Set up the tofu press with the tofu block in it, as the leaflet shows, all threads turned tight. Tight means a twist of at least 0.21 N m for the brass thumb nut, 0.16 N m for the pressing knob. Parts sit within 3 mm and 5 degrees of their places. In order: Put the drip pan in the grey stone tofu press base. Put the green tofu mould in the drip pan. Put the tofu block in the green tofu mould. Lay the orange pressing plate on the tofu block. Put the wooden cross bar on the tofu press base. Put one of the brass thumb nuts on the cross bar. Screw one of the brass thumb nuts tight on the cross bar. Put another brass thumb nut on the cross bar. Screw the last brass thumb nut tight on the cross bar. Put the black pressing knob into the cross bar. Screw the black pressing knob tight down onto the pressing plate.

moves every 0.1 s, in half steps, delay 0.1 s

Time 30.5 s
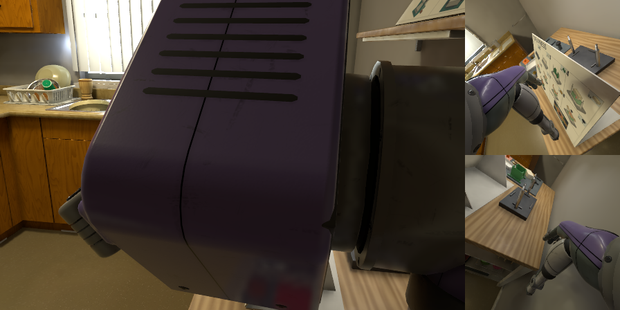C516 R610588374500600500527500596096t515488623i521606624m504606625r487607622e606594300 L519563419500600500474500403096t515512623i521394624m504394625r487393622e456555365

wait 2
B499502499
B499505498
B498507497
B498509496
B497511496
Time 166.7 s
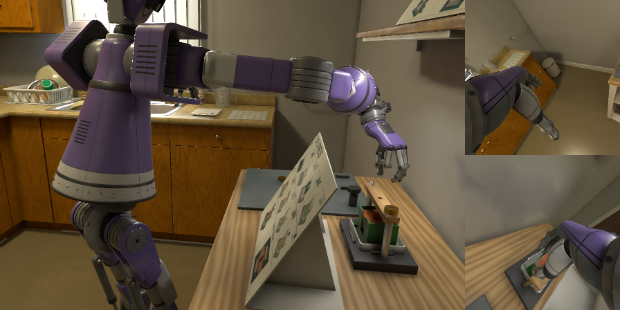C516 R600579486502600495542495409042t515519625i524575626m506575625r490540566e539519455 L452559633500600500438500421096t515512623i521394624m504394625r487393622e375553606

R457484603500462500500
R455482601500462500500
R453484596500462502500e508494526
R449484596500462502500e508492530
R449486596500462502500e508496535
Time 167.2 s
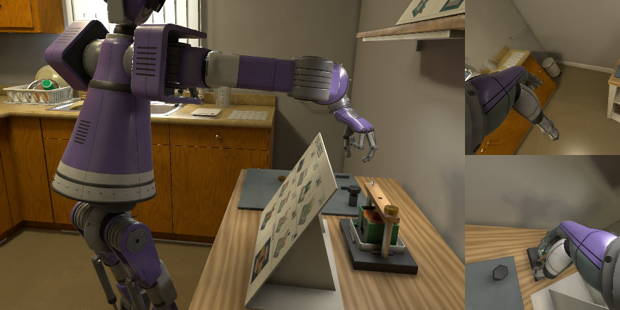C516 R587575513504600496572494430042t515519625i524575626m506575625r490540566e541518462 L452559633500600500438500421096t515512623i521394624m504394625r487393622e375553606

R449492596500462500500e509500539
R448496594500462500500
R446502594502462502500
R446508592502462502500
R451514580500464500500
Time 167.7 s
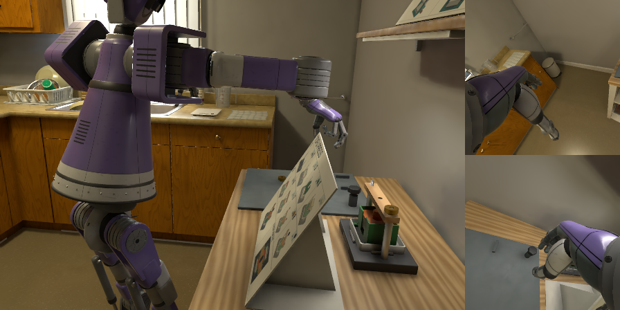C516 R570575542505600498593495464042t515519625i524575626m506575625r490540566e543519475 L452559633500600500438500421096t515512623i521394624m504394625r487393622e375553606

R457516569500466500500e503502538
R468516552500466502500
R473514542502464502500
R476516536502464502500
R476520536500462502500
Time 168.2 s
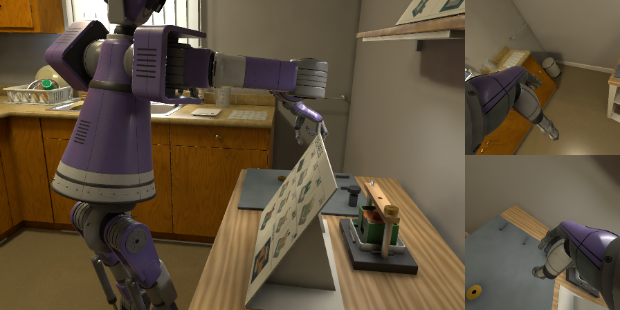C516 R562579554505600499600495494042t515519625i524575626m506575625r490540566e543521481 L452559633500600500438500421096t515512623i521394624m504394625r487393622e375553606

R476522534500462502500
R478522534500462502500
R478524532500462502500
R478526530502462502500e498504500
R476530530502462502500e498504500
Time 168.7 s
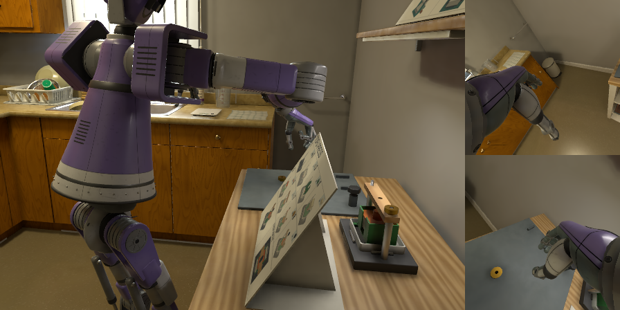C516 R555586564503600500594497534042t515519625i524575626m506575625r490540566e543523481 L452559633500600500438500421096t515512623i521394624m504394625r487393622e375553606

R478530530502462502500e498506502
R480534525500464502500
R480532525500462502500
R481534521500462502500
R483536519502462502500
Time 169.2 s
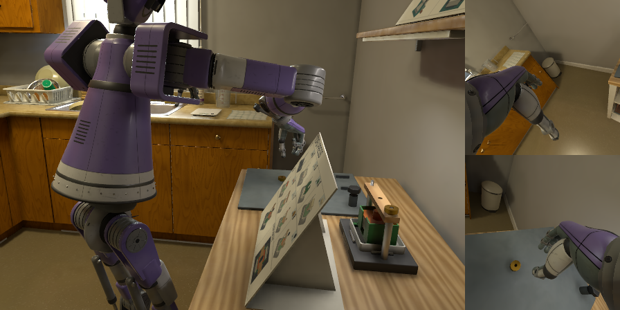C516 R550595570501600500578499563042t515519625i524575626m506575625r490540566e542525482 L452559633500600500438500421096t515512623i521394624m504394625r487393622e375553606

R489538513502464502500
R494536506500466502500
R500526502500476502500
hold
hold
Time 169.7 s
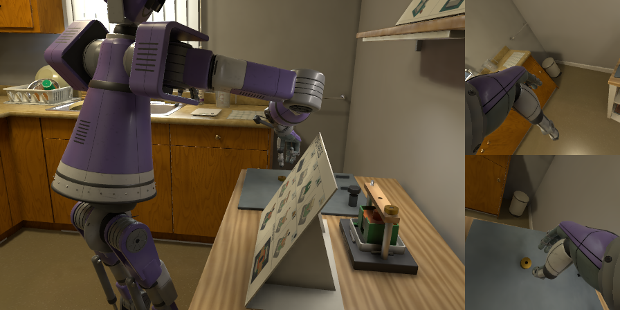C516 R548602572500600500560500580042t515519625i524575626m506575625r490540566e542528481 L452559633500600500438500421096t515512623i521394624m504394625r487393622e375553606

hold
R494520506t500502500i500498500
R491540511t500508498i500496499m500497499r500500499e497516520
R493550511t500503500i500498500m500499500r499500500e496520522
R496548506t500507499i500496500m500496500r500500499e493524517
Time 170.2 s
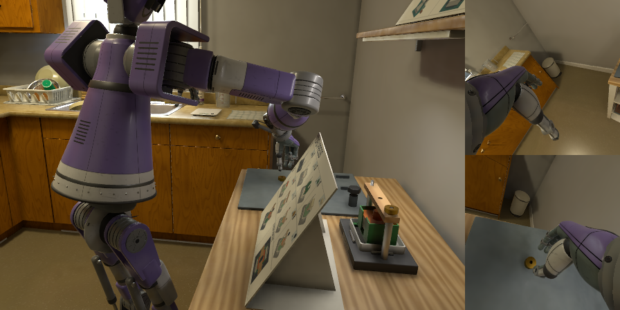C516 R547611574500600500560500580035t515523624i524572625m506573625r490540565e541531485 L452559633500600500438500421096t515512623i521394624m504394625r487393622e375553606

R498546502t500497501i500501501m500500501r500500501e493524513
R500542500i500502500e495522510
R498526500
hold
R500500500
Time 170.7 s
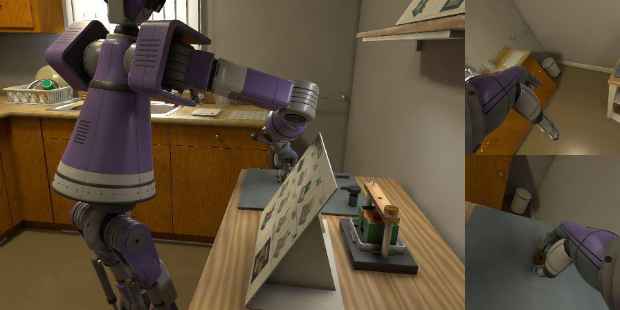C516 R546617575500600500560500580037t515521625i524573625m506573626r490540566e540535487 L452559633500600500438500421096t515512623i521394624m504394625r487393622e375553606

hold
Rt500504500i500497500m500497500
Rt500506500i500495500m500495500
Rt500506500i500495500m500494500
Rt500500499i500495500m500494500
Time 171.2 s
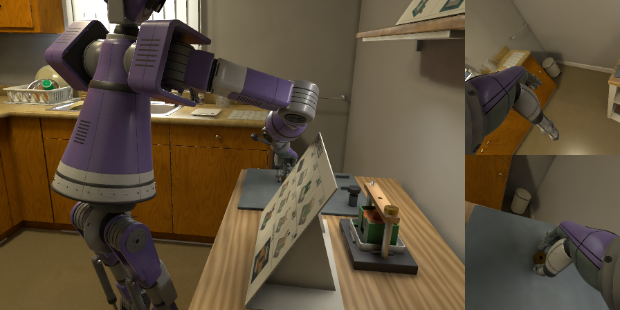C516 R546618574500600500560500580027t515526625i524568625m506568626r490540566e540535487 L452559633500600500438500421096t515512623i521394624m504394625r487393622e375553606

Rt500498500i500495500m500494500
Ri500495500m500494500
Ri500494500m500494500
Rt500502500i500499500m500499500
Rt501511498i499497499m500497498r500500499
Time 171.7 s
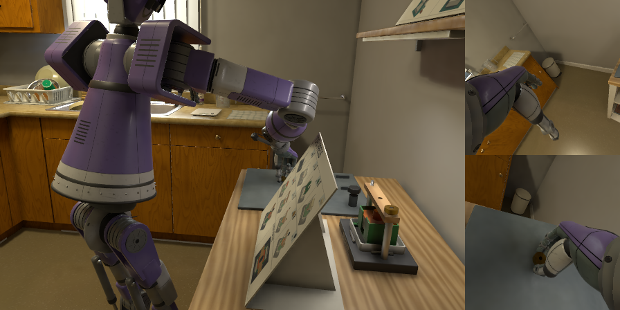C516 R546618574500600500560500580025t515523625i524563626m506562626r490540566e540535487 L452559633500600500438500421096t515512623i521394624m504394625r487393622e375553606

Rt501519495i499494497m500494496r500500497
R500496500t502523493i499490496m500490495
R502476500r500500497
R506452496500498500500i498488497m499490496r500500497
R520438475496492502500t501520494r500500497
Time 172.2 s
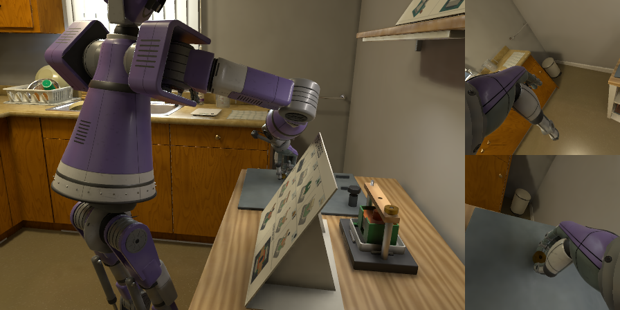C516 R547613574500600500560500580021t516527624i524564625m506561625r490540562e541533485 L452559633500600500438500421096t515512623i521394624m504394625r487393622e375553606

R537436449494486504500r500500497
R546442437492484505500
R551446432492484505500i498488496r500501497e502452438
R551450428492484507500e498456438
R549456426492484507500
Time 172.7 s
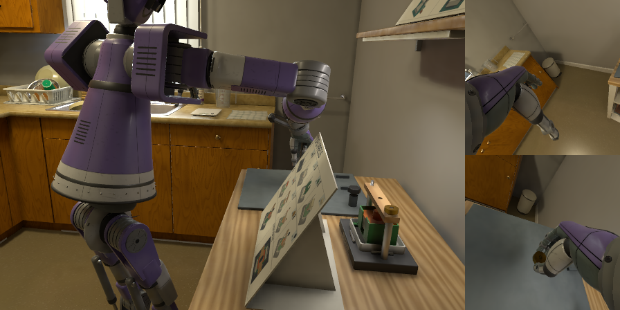C516 R559597557496600493548508587020t516527624i524563626m505561625r490541558e542520468 L452559633500600500438500421096t515512623i521394624m504394625r487393622e375553606

R547460423494484502500r500501499
R546460419498484500500
R542464415502482500500
R542468413504482500500r500501499
R540470413504482500500
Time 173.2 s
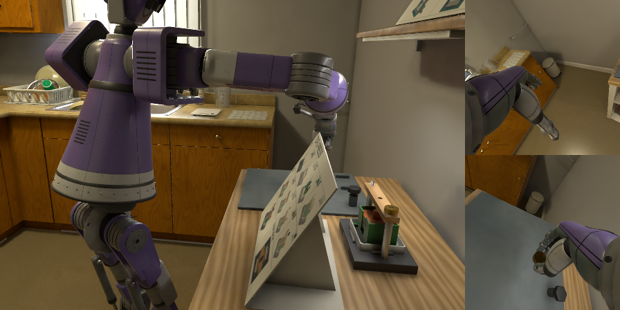C516 R572587534497600491533509594020t516527624i524563626m505561625r490542556e537517449 L452559633500600500438500421096t515512623i521394624m504394625r487393622e375553606

R538474411504482498500
R538476411504482498500
R538478411502482498500
R538480409504480498500
R538482409504480500500
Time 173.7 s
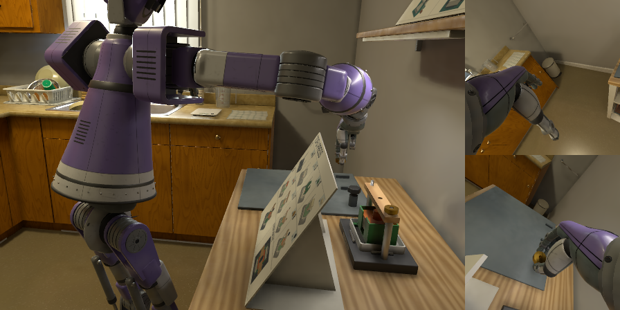C516 R582580509499600495516505599020t516527624i524563626m505561625r490543556e530515437 L452559633500600500438500421096t515512623i521394624m504394625r487393622e375553606

R538486407504478500500t500521494
R538490405506474498500
R534496411506474498500
R529502422504476498500
R519504453502484500500
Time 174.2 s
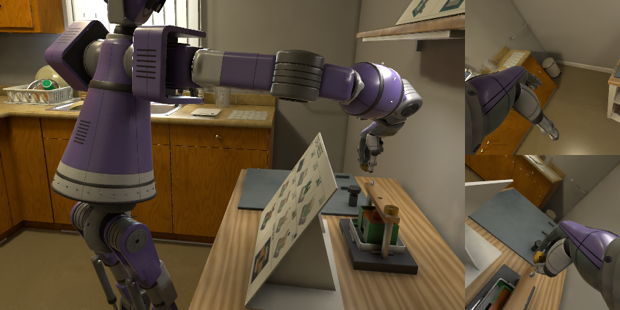C516 R592578484500600501492499600020t515527624i524563625m505561625r490543556e529516436 L452559633500600500438500421096t515512623i521394624m504394625r487393622e375553606

hold
hold
hold
R500514500498500498500
R500526500
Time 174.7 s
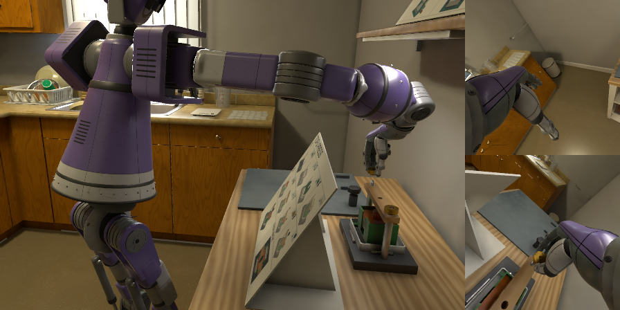C516 R592580483500600500491500600020t515527624i524563625m505561625r490543556e530516437 L452559633500600500438500421096t515512623i521394624m504394625r487393622e375553606

R500526500498500500500m501491497
R502520500
hold
R500502500
hold
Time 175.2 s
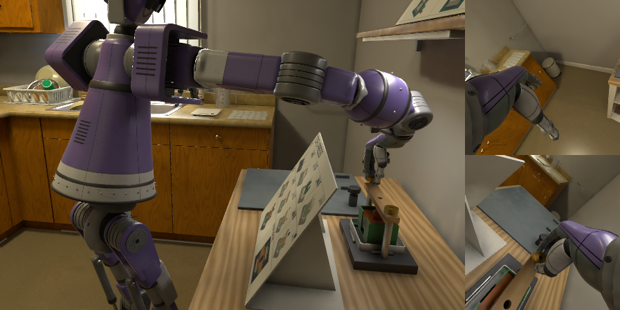C516 R593584483500600499491501600021t514527624i524563625m507561626r490543556e531517438 L452559633500600500438500421096t515512623i521394624m504394625r487393622e375553606

hold
R500506500
R500512500
hold
hold
R500502500500512500500t502520494m499491496
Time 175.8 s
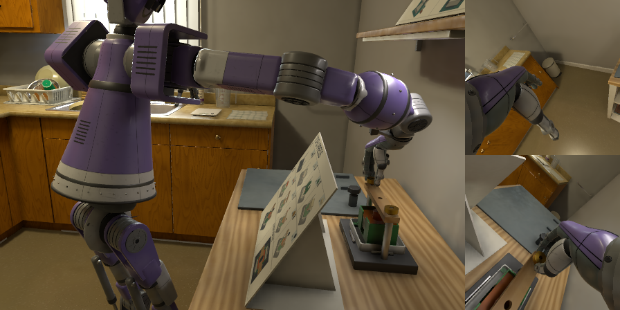C516 R593585483500600499491501600021t514527624i524563625m507561626r490543556e531517439 L452559633500600500438500421096t515512623i521394624m504394625r487393622e375553606

R500502500502528500500t502518495i498490497m499492497
R500504498500556502500t503517495
R502504496498582502500t503516496i499491497m499493497e456492441
R500504496500586502500
R500502496502578500500t502515496i499491497m500494497
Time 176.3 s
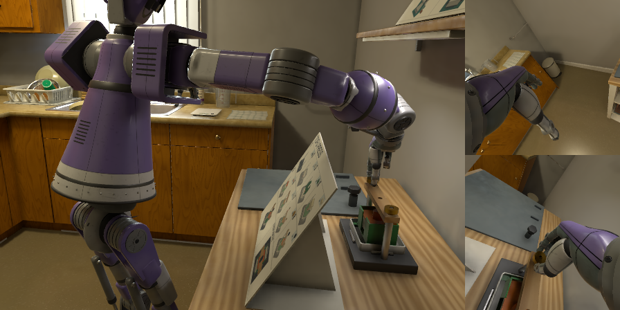C516 R593585483499600499545501589021t515526624i524563625m506561625r490543556e523515427 L452559633500600500438500421096t515512623i521394624m504394625r487393622e375553606

R500502498500568500500
R498502498500566500500m500494498
R496504498500562500500
R496504500500562500500
R496504498500564502500t503514497
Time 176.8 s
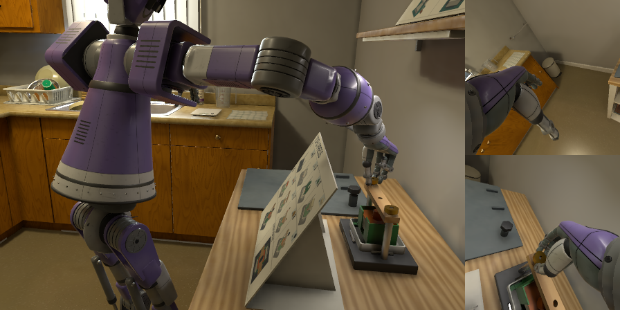C516 R593585483500600500591500541021t514527624i524563625m506562626r490543556e519510424 L452559633500600500438500421096t515512623i521394624m504394625r487393622e376553606

R496506498500572502500
R496506498498586502500
R496506498498602502500
R496506500498608500500
R496506500498608500500
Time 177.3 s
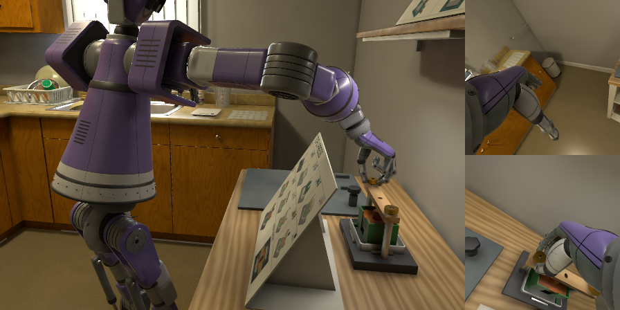C516 R593585482500600501594500465021t515527624i524563625m506562626r490543556e526514431 L452559633500600500438500421096t515512623i521394624m504394625r487393622e376553606

R496506500498610502500
R496508500498608504500
R496508502496608504500e544518587
R496506502496594502500e536510580
R498504502498556500500
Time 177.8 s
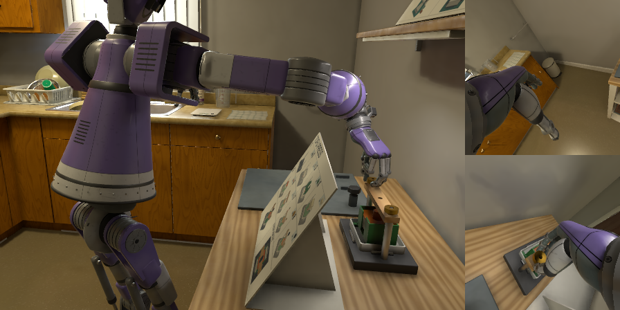C516 R592585482501600500519500402021t515526624i524563625m506561625r490543556e538519452 L452559633500600500438500421096t515512623i521394624m504394625r487393622e375553606

hold
hold
hold
R500502502498494502500t501510498i499494499m500497499
R502500504500482502500t500502500i500499500m500499500
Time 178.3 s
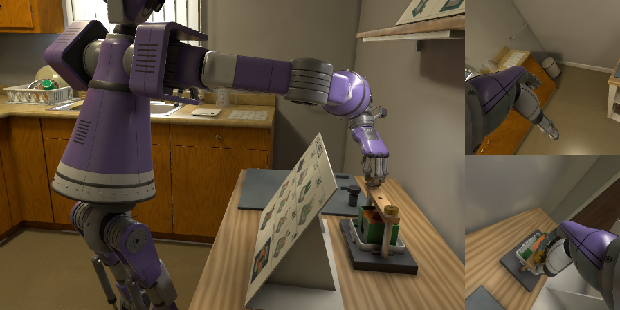C516 R592585482500600500517500402021t516526624i525563625m506561625r490543556e538520453 L452559633500600500438500421096t515512623i521394624m504394625r487393622e375553606

R502502504500448500500t500499500i500501500m500501500
R502502502500414498500t500498500m500501500
R500500502502398500500t500498500i500501500m500501500
R500500502502394500500t500497500i500501500m500502500
R500500502502394500500i500502499m500503499
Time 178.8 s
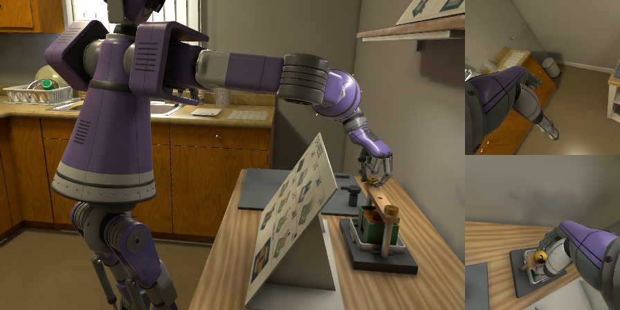C516 R592585483500600499586500449028t515523625i525567626m506565626r490543556e530516437 L452559633500600500438500421096t515512623i521394624m504394625r487393622e375553606

R500498502502396500500t500499500
R500498502504398498500m500501499
R498498500504402498500e457488453
R500498500502416500500
R502498502502426500500m501499500
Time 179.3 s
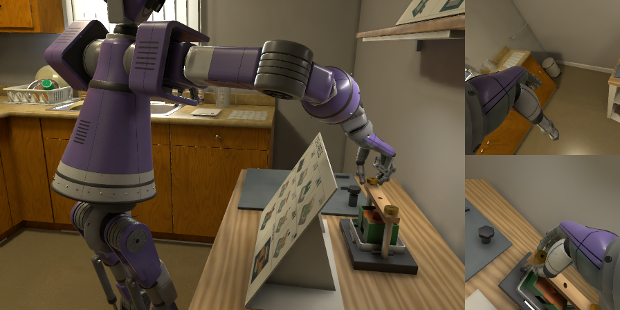C516 R592585483499600499596501529031t515523625i525569625m506568625r490543556e520512424 L452559633500600500438500421096t515512623i521394624m504394625r487393622e375553606

R502500500502434498500i500499500m501498500e496488496
R502498498502438498500
R502498498500442498500
R502500500500440498500
R500500500500434500500
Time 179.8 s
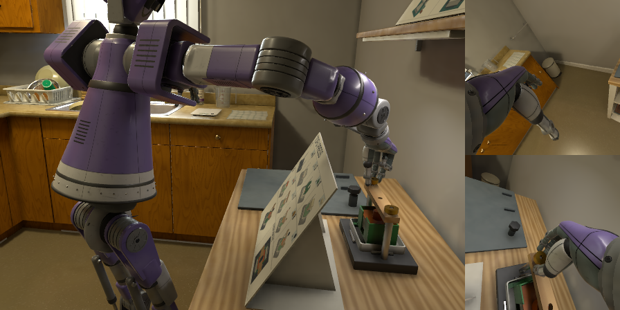C516 R592585483500600499563500578030t515523625i525568625m507566625r490543556e520512425 L452559633500600500438500421096t515512623i521394624m504394625r487393622e375553606

R500500502500428500500
R498500502502416500500m499499500
R498500502502406498500
R500500502500398498500
R500500502500408498500
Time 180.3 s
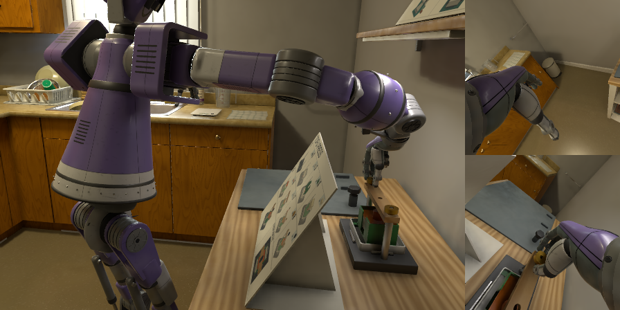C516 R592585483500600500487500599029t515523625i525568625m506566626r490543556e532517439 L452559633500600500438500421096t515512623i521394624m504394625r487393622e375553606

R500500504500448500500
R500502500498484500500
R498502496498498500500t500501500i499501500m501504500r500499504
Rr500498506
Rt500505500i499497501m500495500r500498509
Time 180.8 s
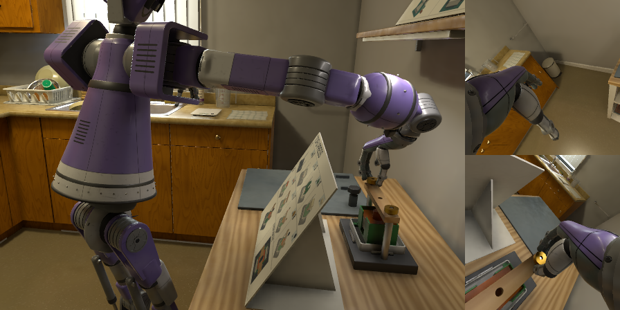C516 R592585483500600501464499593031t515523625i524569625m507569625r490541559e536519447 L452559633500600500438500421096t515512623i521394624m504394625r487393622e375553606

R502500502498504500500t500506500m500495500
R500500500500510500500t500506500i500495500m500494500
R500500498500516500500t500503499i500498499m500498499
R500500498500532500500t500509498i499497499m500496498r500500499
R500502498500564500500t501514496i499494498m499493496r500500497
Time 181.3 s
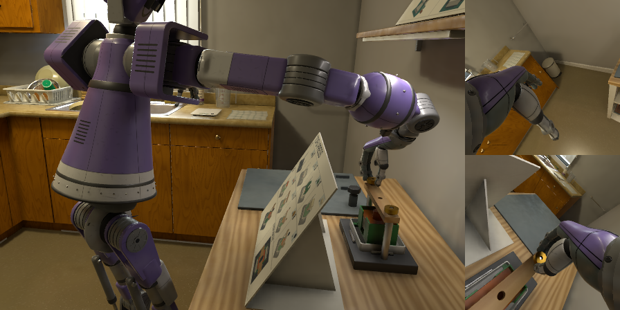C516 R592585483500600500485500599023t514527624i524565625m507564625r490540565e533518442 L452559633500600500438500421096t515512623i521394624m504394625r487393622e375553606

R500500498500588502500t502515496i499493498m499493497
R498500498500590502500t504515496i499492498m500493498r500500497
R498500498500586500500m500493498r500500497
R498498500500578500500t505513497
R498500500502566500500r500501497
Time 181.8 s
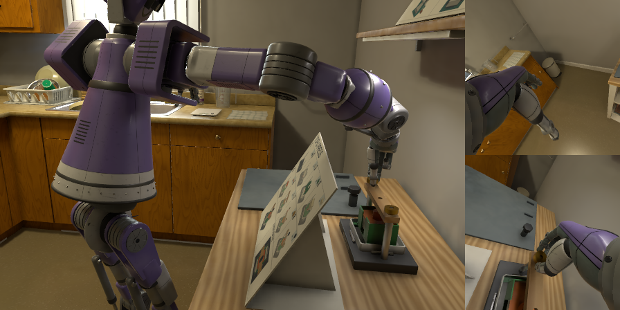C516 R592586483500600499560501580021t514529624i524565625m506563625r490541560e522512426 L452559633500600500438500421096t515512623i521394624m504394625r487393622e375553606

R496500500502562500500e485486485
R496500502500558500500
R496500502500558502500r500501498
R494502502500564502500
R496502502500570502500
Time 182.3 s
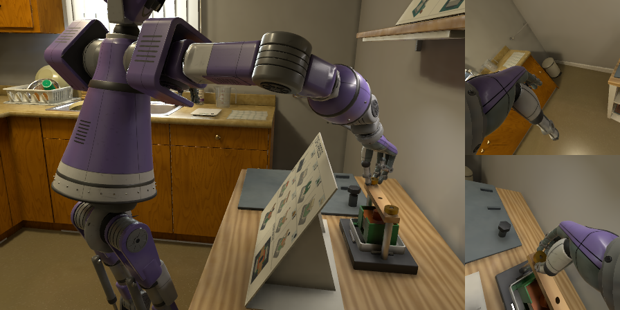C516 R592585483499600500592501540021t514529624i524566626m506563625r490542557e520509424 L452559633500600500438500421096t515512623i521394624m504394625r487393622e375553606

R496502502498578500500t505513496i498491497r500501499
R496504504498590500500
R498504504498598502500
R498504504498604502500
R498504502498604502500
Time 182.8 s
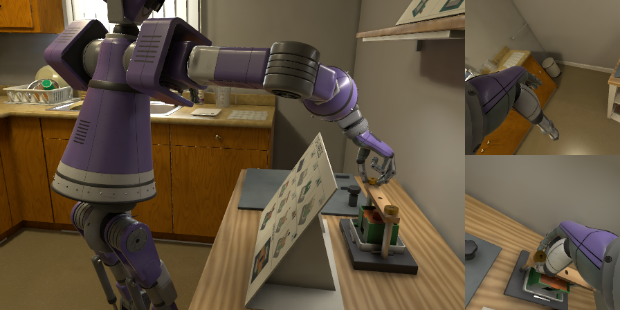C516 R592585483500600501590500457021t515529624i523566625m506563625r490543556e528514433 L452559633500600500438500421096t515512623i521394624m504394625r487393622e375553606

R498504502498604502500
R500504504498604502500
R500502504498604502500e542524585
R500502504498584502500
R500502502496544500500
